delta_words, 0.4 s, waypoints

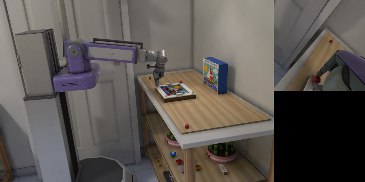R 94 521 1636, 0 100 0, -17 0 99, 0, tips 15 36 121, 15 68 123, 7 34 76, -8 29 69, -17 31 61. Base. Camera 582, -3 33 95, 100 8 0

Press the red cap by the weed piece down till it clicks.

R left 1 tipaway 0 open 15t500488500i500506500m500501506r500501504l500502503 B500500500
